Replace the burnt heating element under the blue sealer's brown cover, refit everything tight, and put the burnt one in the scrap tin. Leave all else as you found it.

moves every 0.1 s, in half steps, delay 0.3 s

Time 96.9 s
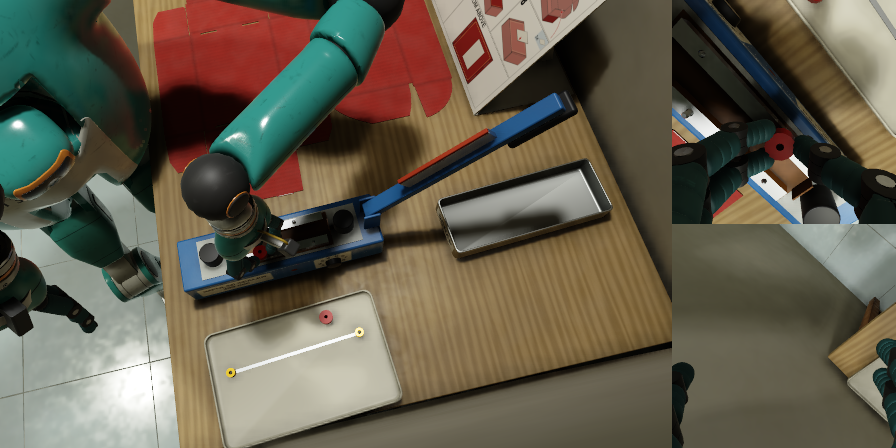C569 R410635264476587458552548570126t500425646i512574647m488574647e361575249 L462683308500600499469499405011t500514645i512486646m488486646e504622370

L502500500500394502500
L502500502500402500500
L502500502500438500500
hold
hold
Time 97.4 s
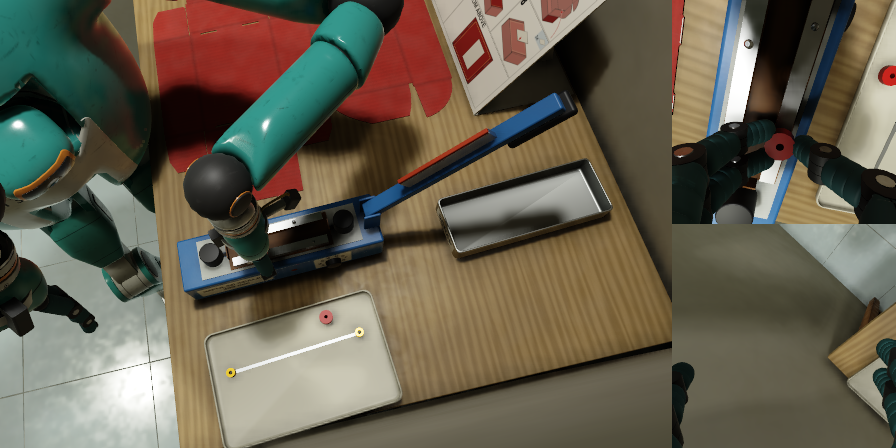C569 R410635264476587458552548570126t500425646i512574647m488574647e361575249 L463682308500600500553500415011t500514645i512486646m488486646e504625371

L500502500500500500500
hold
L500500500
L500496500
L500492500
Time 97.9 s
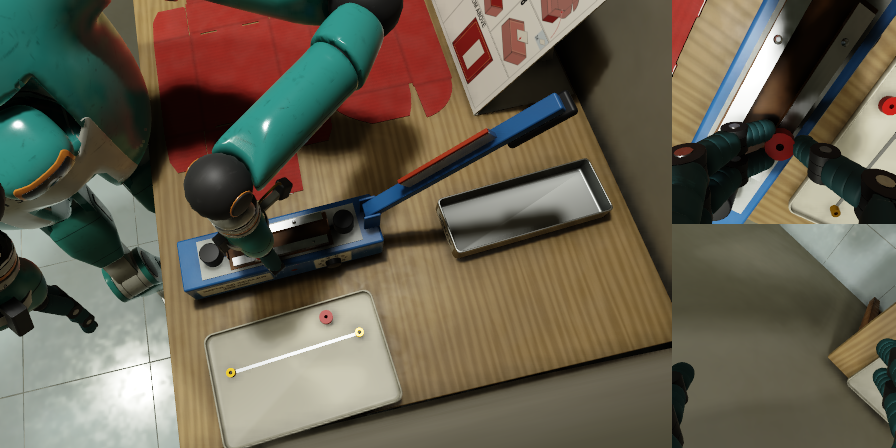C569 R410635264476587458552548570126t500425646i512574647m488574647e361575249 L463683308500600500568500427011t500514645i512486646m488486646e504626371

L500490500
L500492500
hold
L500498500
hold
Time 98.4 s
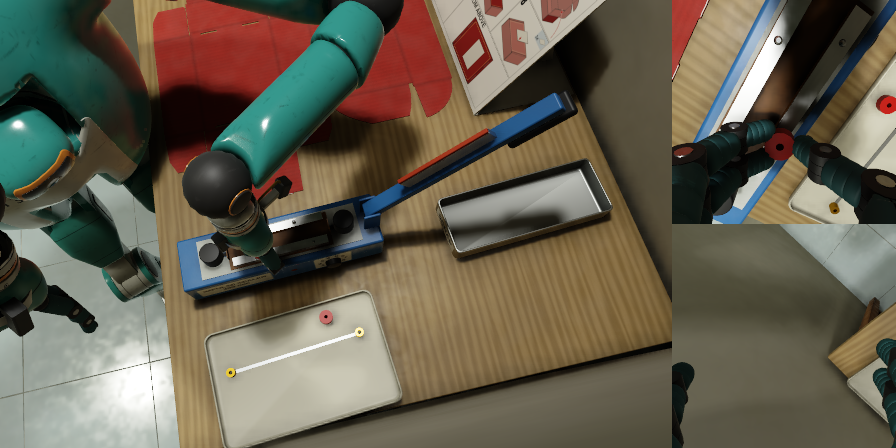C569 R410635264476587458552548570126t500425646i512574647m488574647e361575249 L463681308500600500568500427011t500514645i512486646m488486646e504625371

hold
L498490492500504500500
L497482482500508500500
L495484474500520500500
L492492468500532500500
L492496466500536500500
L492498466500536500500
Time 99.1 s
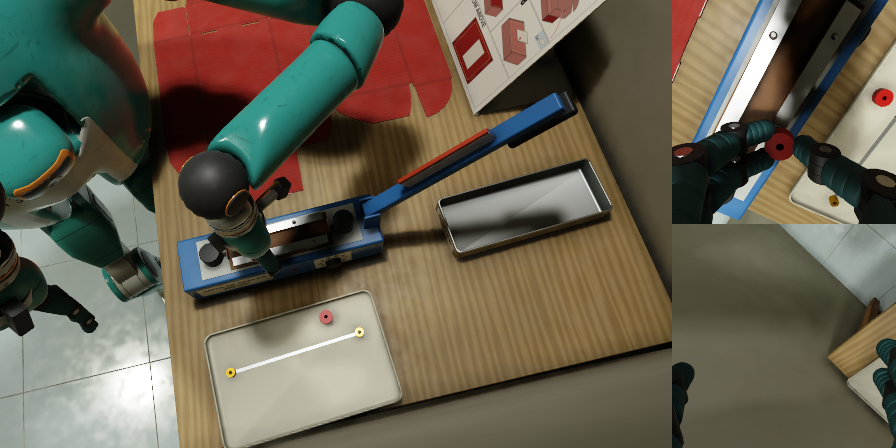C569 R410635264476587458552548570126t500425646i512574647m488574647e361575249 L463678306500600500564500424011t500514645i512486646m488486646e503624367

L494498466500536500500
L494498466500536498500
L492500466498536498500
L492500464498536500500
L494500466500536500500
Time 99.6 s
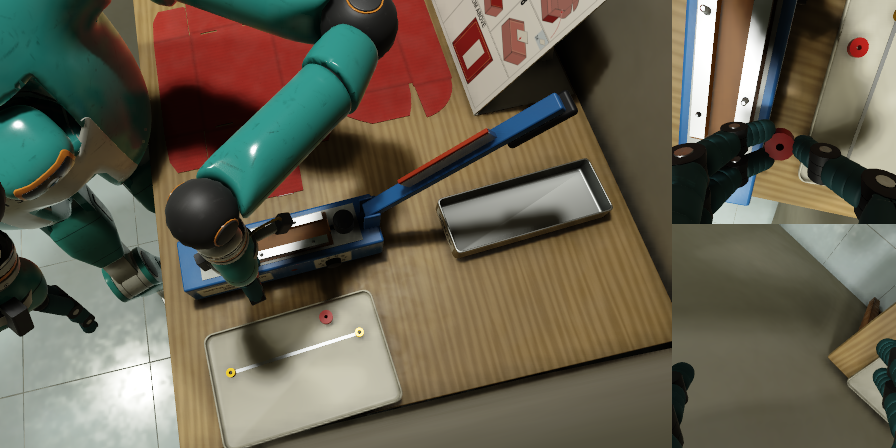C569 R410635264476587458552548570126t500425646i512574647m488574647e361575249 L461677297500600500535500407011t500514645i512486646m488486646e501624358

L494500466500536500500
L492504466500536500500
L492508466500536500500
L494512468500536498500
L495516472498536498500
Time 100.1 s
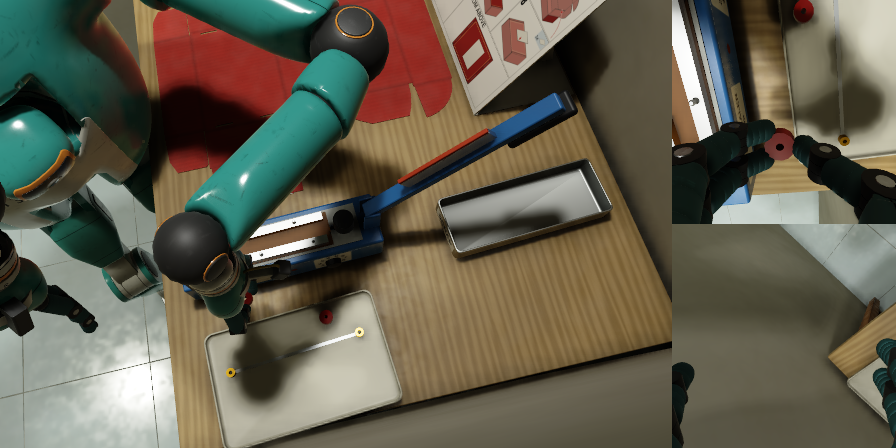C569 R410635264476587458552548570126t500425646i512574647m488574647e361575249 L459677287500600500502500400011t500514645i512486646m488486646e497624350

L495524478498536500500
L497530484500536500500
L500534490500534500500
L498534494500534500500
L500534498500536500500
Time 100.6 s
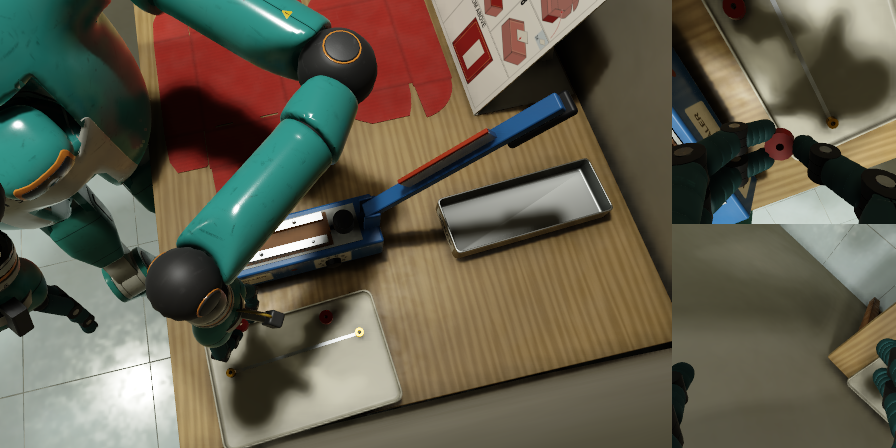C569 R410635264476587458552548570126t500425646i512574647m488574647e361575249 L457681280500600499471499404011t500514645i512486646m488486646e495625345

L500534500500536500500
L500534500500536500500
L500536500500536500500
L500534500500536498500i500508497m500506498
L500534500500536498500
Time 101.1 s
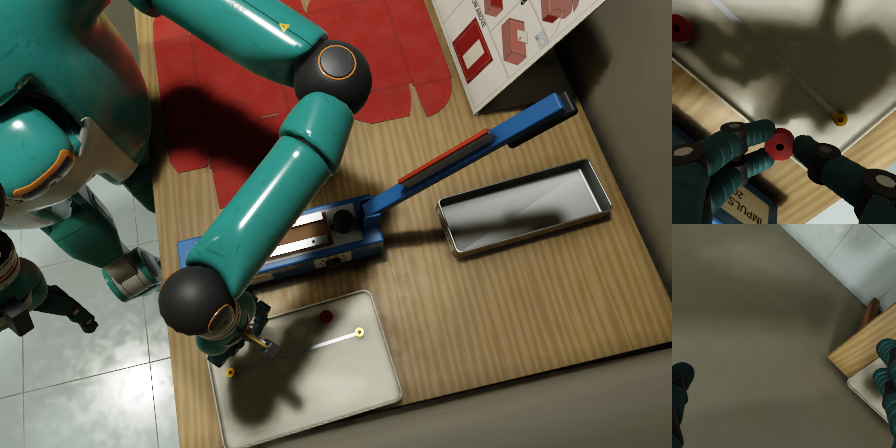C569 R410635264476587458552548570126t500425646i512574647m488574647e361575249 L457691279500600500439500421011t500514645i512486646m488486646e493630344

L500530500500532500500
L500526500500526500500
L502518500500514500500
L500512500t500493497i500506498m500504499
Lt500497499i500502499m500501499
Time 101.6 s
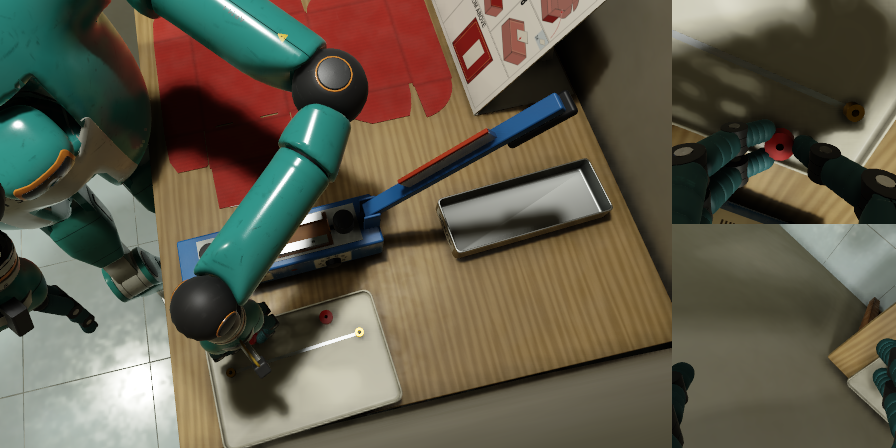C569 R410635264476587458552548570126t500425646i512574647m488574647e361575249 L457700279500600500417500445011t500514645i512486646m488486646e492633344

Lt500501500i500499500m500499500
Lt500502500i500498500m500498500
Lt500503500i500497500m500497500
Lt500504500i500496500m500496500
Lt500506500i500495500m500494500
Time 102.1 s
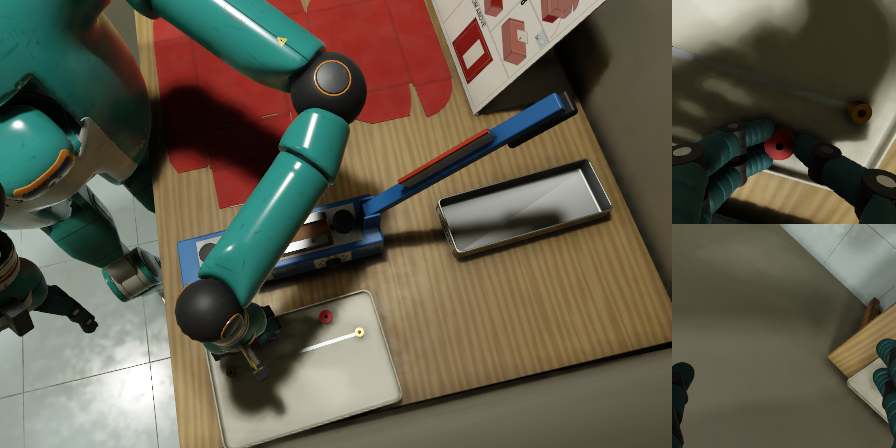C569 R410635264476587458552548570126t500425646i512574647m488574647e361575249 L457703279500600500415500448014t500515645i512484646m488484646e492633344

Lm500496500
hold
hold
Lt500501500
hold
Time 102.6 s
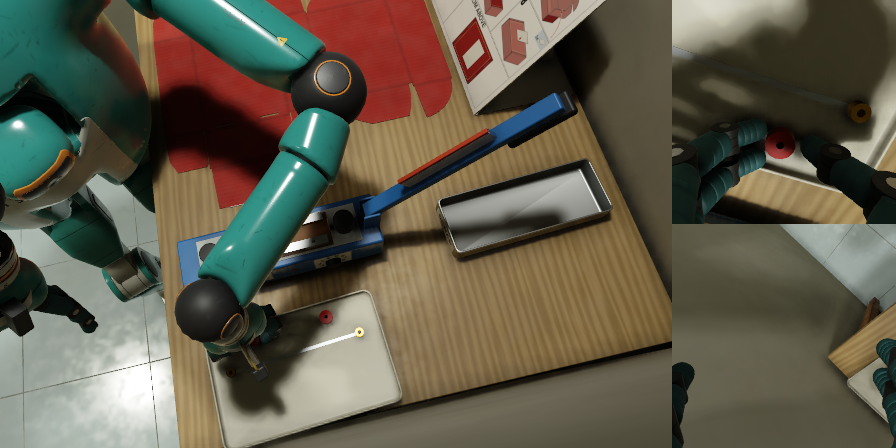C569 R410635264476587458552548570126t500425646i512574647m488574647e361575249 L457703279500600500415500448027t500522645i512479646m488478646e492633344

hold
L500484500
L500466500
L500456500
L502460502
L500474500500502500500
hold
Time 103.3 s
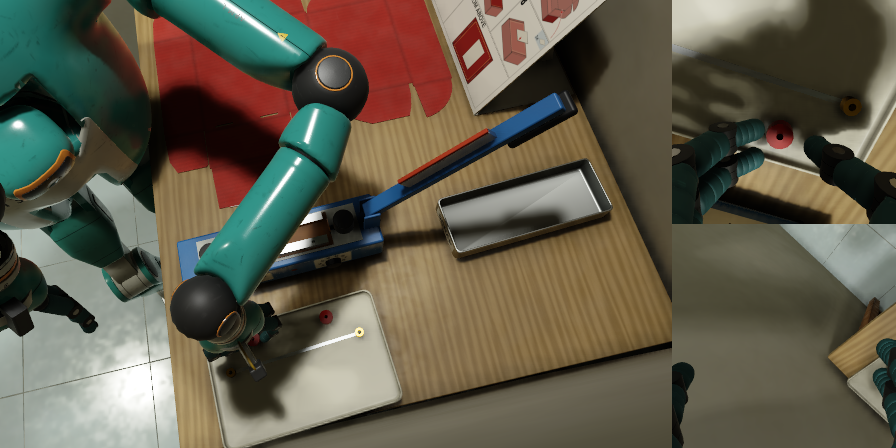C569 R410635264476587458552548570126t500425646i512574647m488574647e361575249 L457698279500600500415500448028t500523645i512478646m488478646e492632344

L500500500500500500500
L500500500
hold
Lt500508503i500492503m500492503
Lt500524505i500476505m500476505
Lt500539503i500461503m500461503
Lt500541497i500458497m500461498
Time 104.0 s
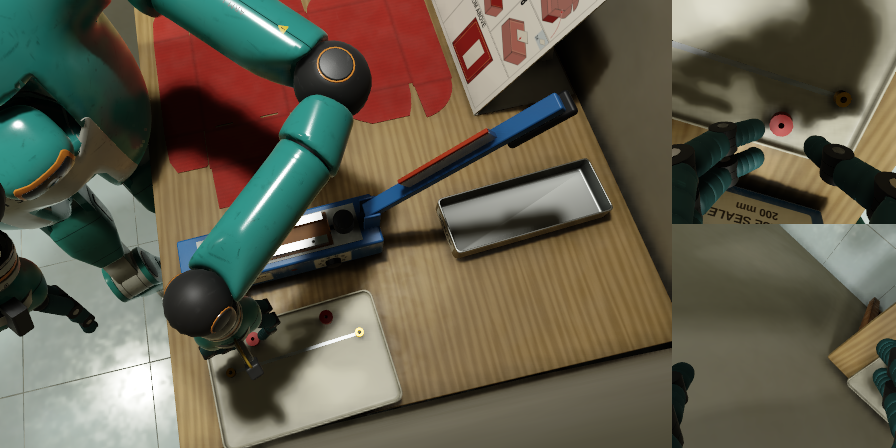C569 R410635264476587458552548570126t500425646i512574647m488574647e361575249 L457693279500600499415500448028t500523645i512478646m488478646e493629344

Li500470495m500470495
Lt500515496
hold
hold
Lt500501500
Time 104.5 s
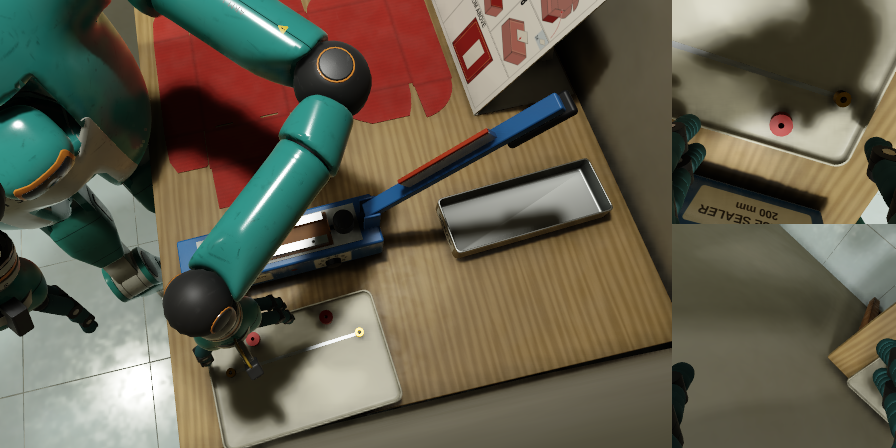C569 R410635264476587458552548570126t500425646i512574647m488574647e361575249 L457693279500600499414500448126t500572646i512428647m488429647e493629344

L500498500t500495500i500504500m500504500
L500484500t500488500i500512500m500512500
L500466500500498500500t500488500m500512500
L500456502500486502500t500490499i500510499m500511499
L502454504498476502500t500493500i500511500m500511500
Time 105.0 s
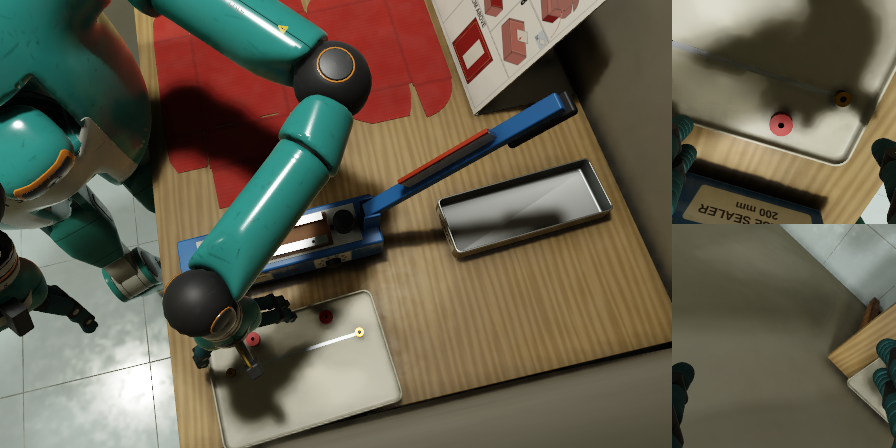C569 R410635264476587458552548570126t500425646i512574647m488574647e361575249 L457692279500600499414500448120t500569646i512432647m488432647e493628344

L503456512498470502500t500495500i500511500m500512500
L505460520498468502500t500495500i500512500m500512500
L507468530498468502500t500494500i500511498m500512496
L510478538498468504500t500493500i500512493m500512491
L512488543498468504500t500492500i500513487m500514485
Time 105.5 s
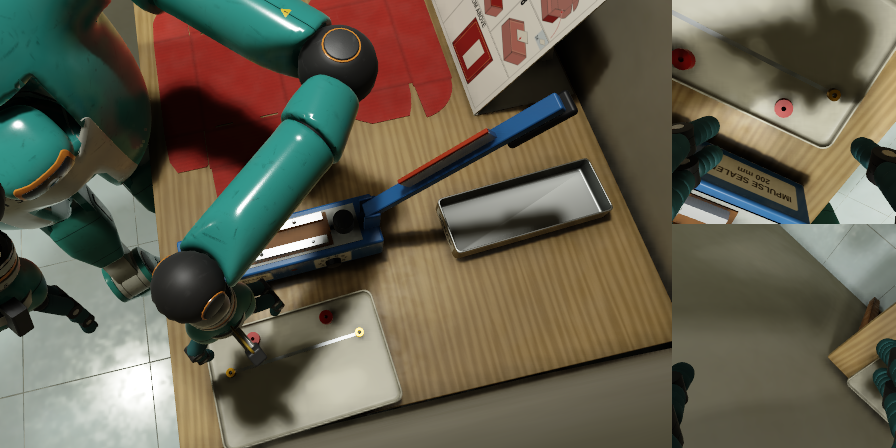C569 R410635264476587458552548570126t500425646i512574647m488574647e361575249 L457681281499600498425498433092t500557646i512448647m488449647e495624346

L512496545498468502500t500491497i500512486m500511488
L512500545498468502500t500491494i500510491m500510493
L512500545498468502500t500491490i500510496m500510498
L512500547498468502500t500488487i500509499m500512499e514488549
L512500545498468500500t500489490i500511500m500506500
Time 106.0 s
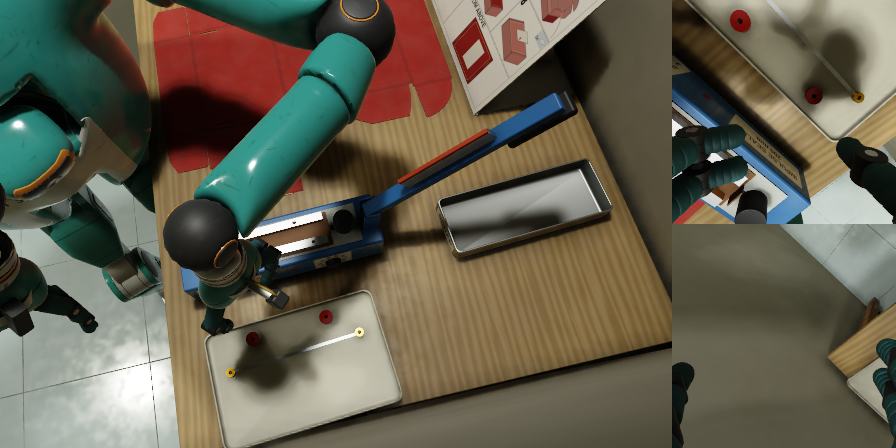C569 R410635264476587458552548570126t500425646i512574647m488574647e361575249 L461677292498600495452494413056t500544643i512470632m488471631e501621359

L510502546498468500500t500491494i500505500m500505500
L510502546496468502500t500494498i500505500m500503500
L512500545496468502500t500495500
L512500547498468500500t500494500
L512502545498468500500t500493500
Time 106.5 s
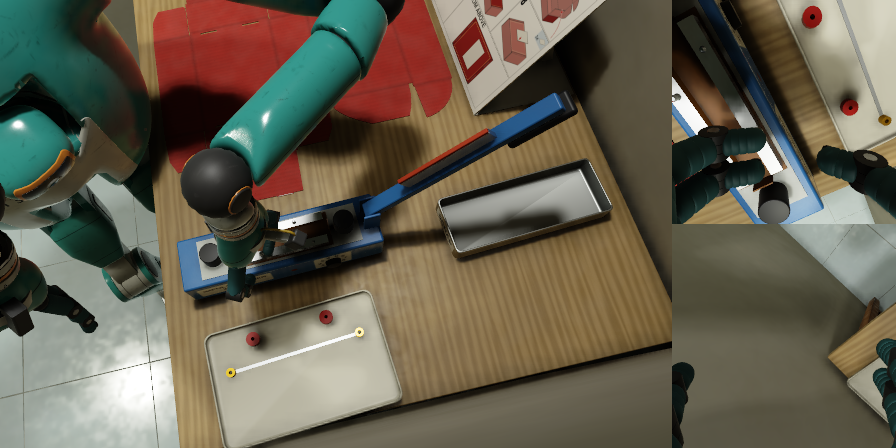C569 R410635264476587458552548570126t500425646i512574647m488574647e361575249 L464677305499600491480491402030t500528630i512481631m488481631e505619373

L512506543496468500500t500494500
L510514542498470500500t500499500m500501500
L510520536498472500500t500497498i500503499m500503499
L507524522498476500500t500498500i500500499m500501500
L502522508498482500500t500498500i500499500m500499500
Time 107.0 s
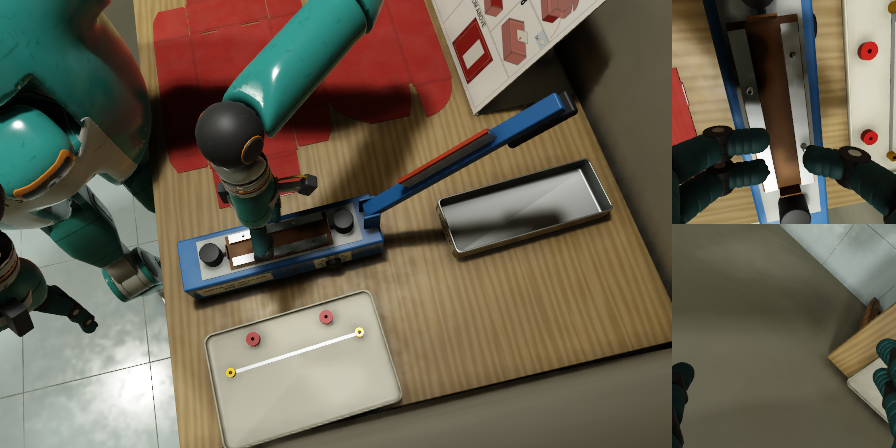C569 R410635264476587458552548570126t500425646i512574647m488574647e361575249 L467678316501599489508489401020t500520630i512483631m488483631e506617385

L498514500500490500500
L500506500500496500500
hold
L500500500
hold
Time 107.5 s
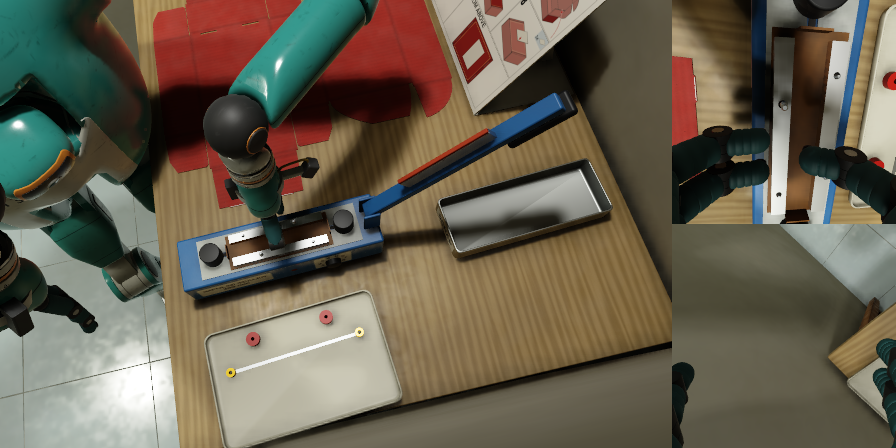C569 R410635264476587458552548570126t500425646i512574647m488574647e361575249 L468683320503599488524487404018t500518629i512483631m488483630e506618390

L500512498
L500522500
L500526500
L502522500
L500518500
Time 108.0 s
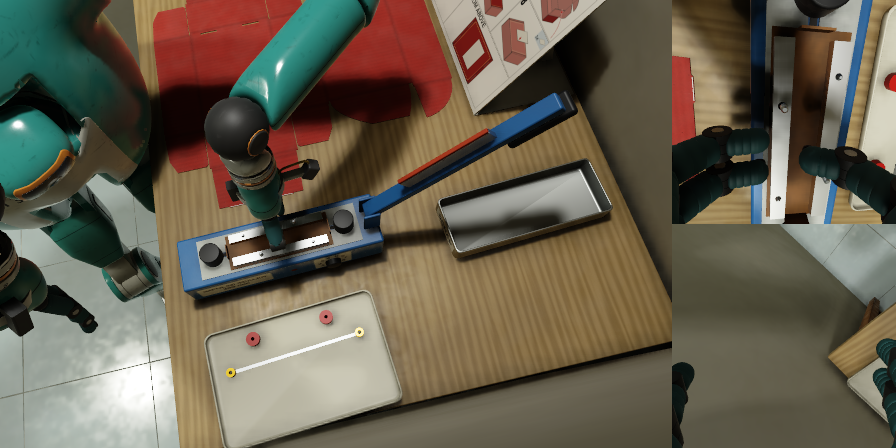C569 R410635264476587458552548570126t500425646i512574647m488574647e361575249 L468685320503599488524487404019t500518629i512483631m488483631e506619390

L500512500
hold
hold
Lt500496500i500504500m500504500
Lt500495500i500505500m500505500
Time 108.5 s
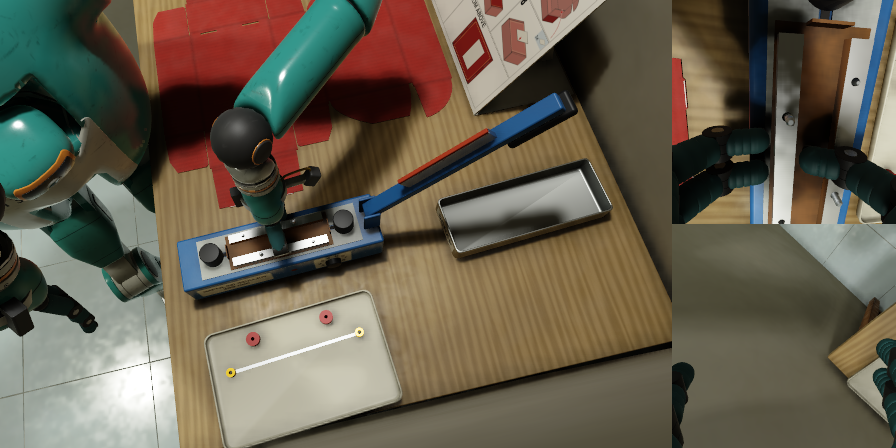C569 R410635264476587458552548570126t500425646i512574647m488574647e361575249 L468689320503599488524487404018t500518629i512483631m488483631e505622390

Li500505500m500505500
Lt500496500i500505500m500505500
Lt500500499i500501499m500501499
Lt500498498i500503498m500502498
Lt500496496i500504497m500504497
Lt500495497
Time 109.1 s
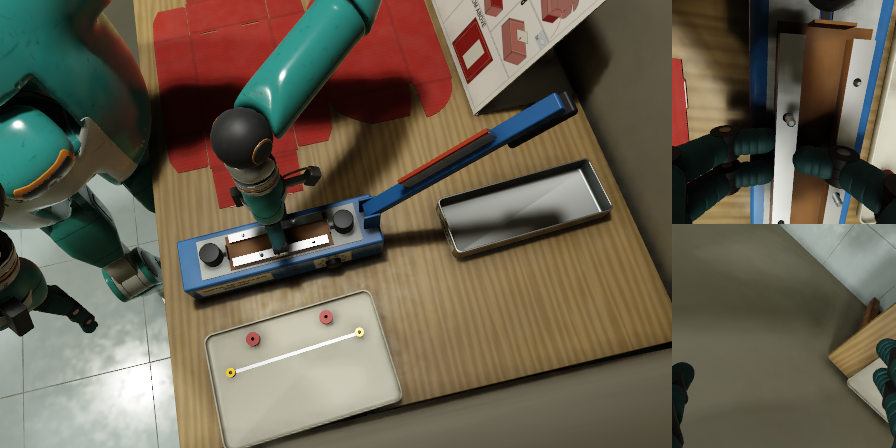C569 R410635264476587458552548570126t500425646i512574647m488574647e361575249 L468689320503599488524487404011t500514630i512487631m488487631e505622390

Lt500494497i500505498m500505498
Lt500495498
hold
Lt500495498m500505498
Li500505498
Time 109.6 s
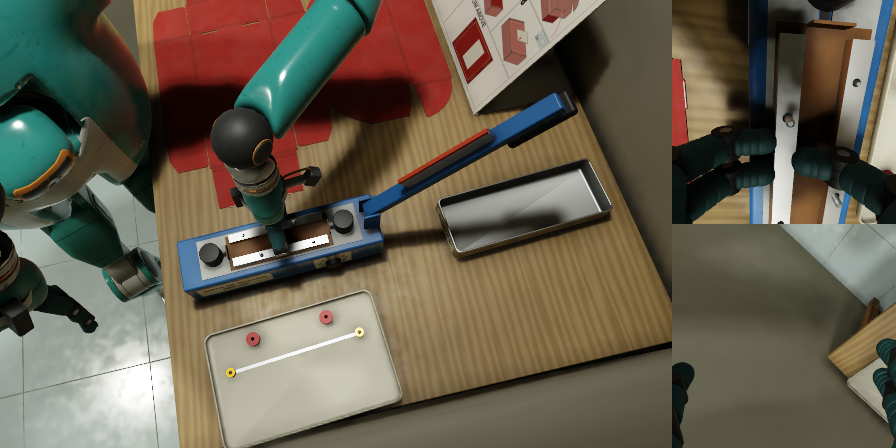C569 R410635264476587458552548570126t500425646i512574647m488574647e361575249 L468689320503599488524487404009t500513628i512488630m488488630e505622390

hold
L500496500
L500494500
L500492500
L500488500
L500484500
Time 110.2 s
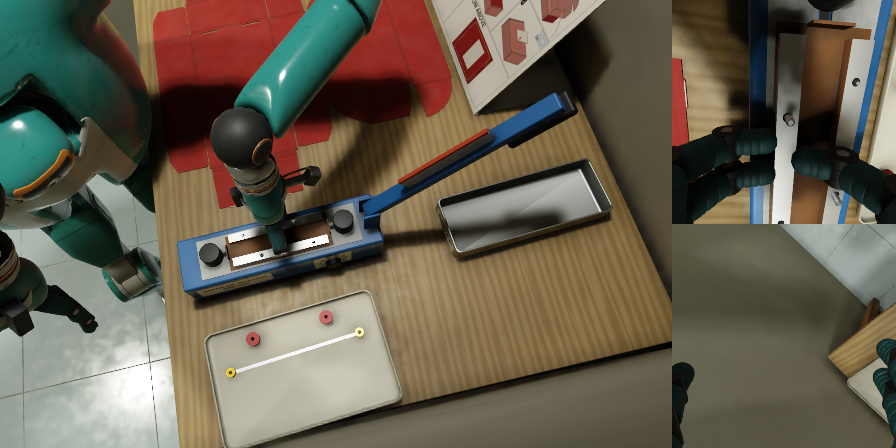C569 R410635264476587458552548570126t500425646i512574647m488574647e361575249 L468689320503599488524487404009t500513629i512488631m488488630e505621390

L500482500
L500482500
L500482502
L500480510
L503478522
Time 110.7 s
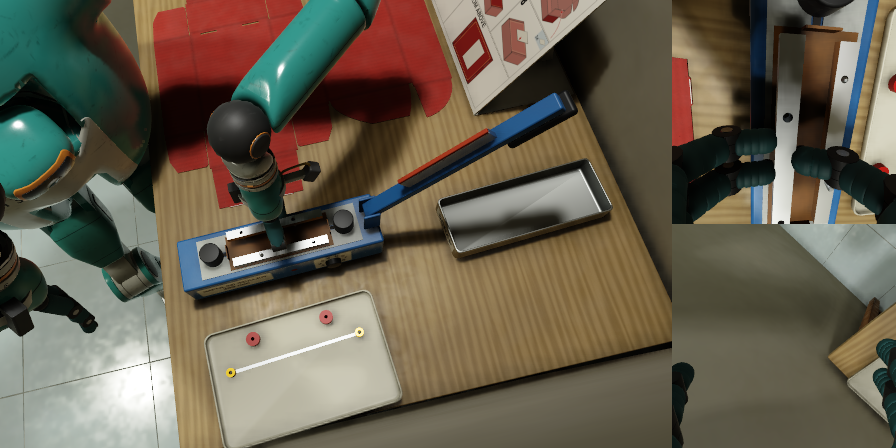C569 R410635264476587458552548570126t500425646i512574647m488574647e361575249 L468685320503599487524487404009t500513629i512488631m488488630e505619390

L504484540
L507492554
L508498548
L508500534502502500500
L507500528
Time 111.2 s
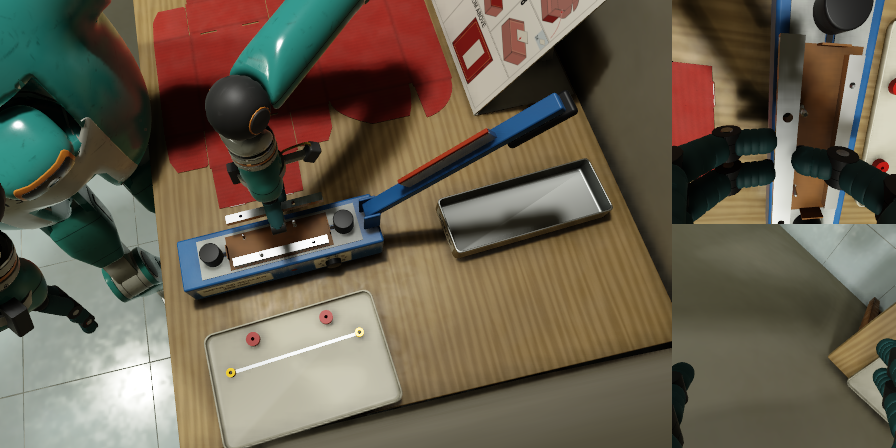C569 R410635264476587458552548570126t500425646i512574647m488574647e361575249 L469680328503599488524487404009t500513629i512488631m488488630e505613399

L505500526i500506497
L505502526e490514535
L514500533e485522551
L532500548e473470567
L551500554
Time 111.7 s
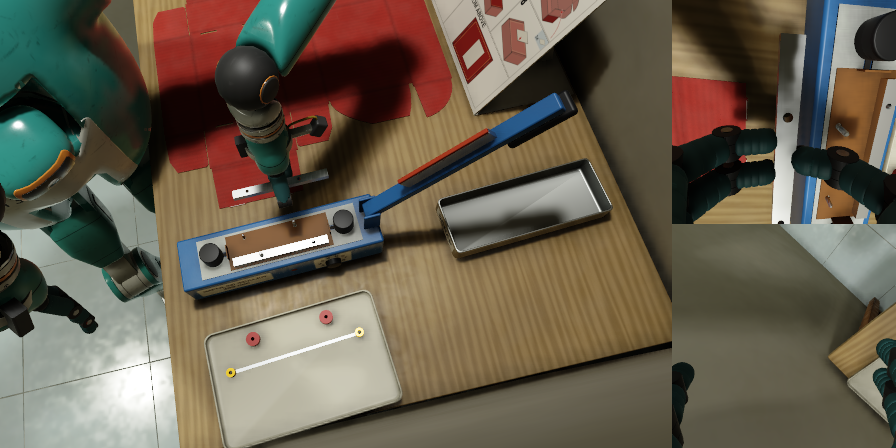C569 R410635264476587458552548570126t500425646i512574647m488574647e361575249 L471680335503599488524488404009t500513629i512488631m488488630e503608407

L563498549
L566502543
L568510539
L562526533
L543550524
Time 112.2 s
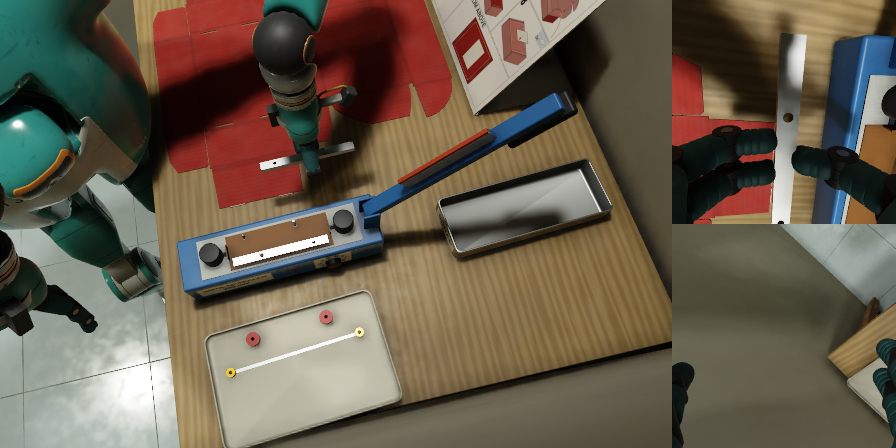C569 R410635264476587458552548570126t500425646i512574647m488574647e361575249 L483680347503599488524488404009t500514629i512488631m488488630e495597422

L527568515
L510572505
L502566502
L500556500
L500546500
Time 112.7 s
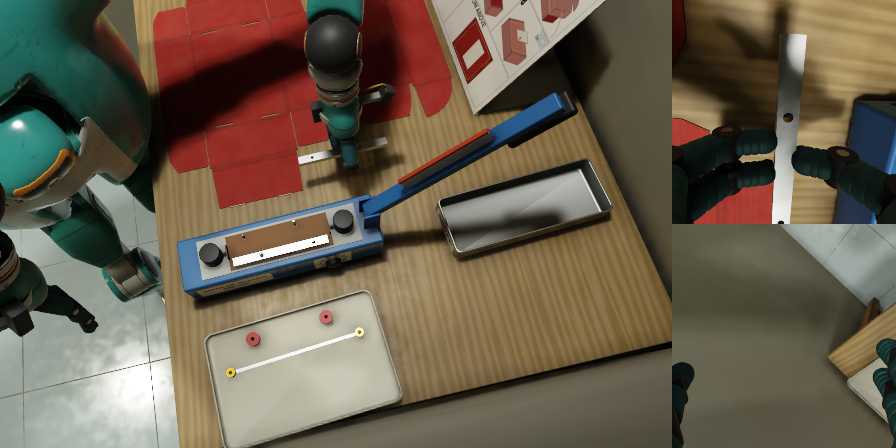C569 R410635264476587458552548570126t500425646i512574647m488574647e361575249 L495695354503599488524488404009t500514629i512488631m488488630e494596424

L500534498
L500524500
L500516500
L500508500t500497499i500504498m500503499
Lt500499500i500501500m500501500
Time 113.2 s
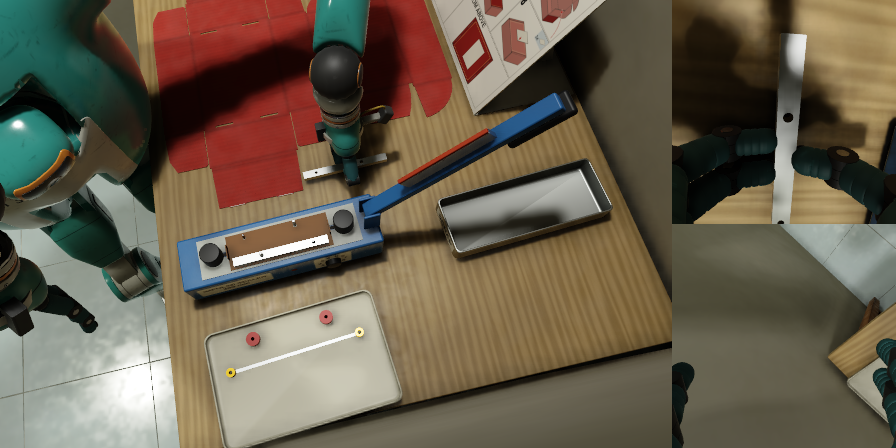C569 R410635264476587458552548570126t500425646i512574647m488574647e361575249 L495706354503599488524488404009t500514629i512488631m488488630e496607423

L500500500t500501500i500499500m500499500
Lt500503500i500497500m500497500
Lt500504500i500496500m500496500
hold
Li500497500
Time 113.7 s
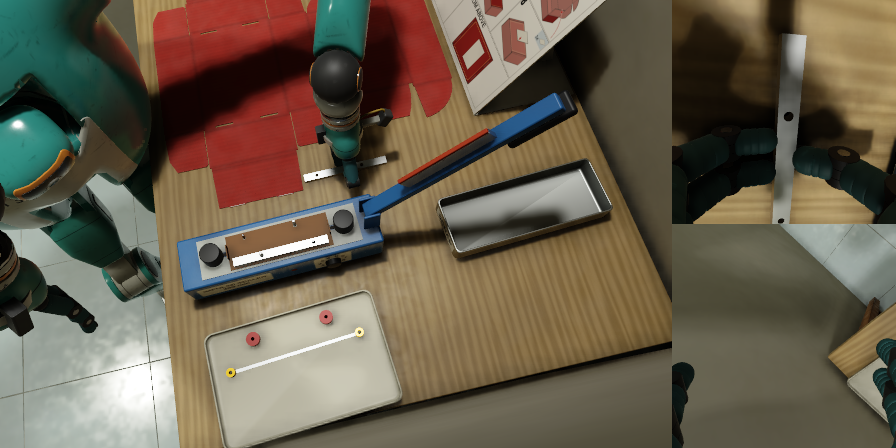C569 R410635264476587458552548570126t500425646i512574647m488574647e361575249 L495707354503599488524488404010t500515629i512487631m488487631e496608423

hold
hold
hold
L500484500
L500466500
L500446500502500500500
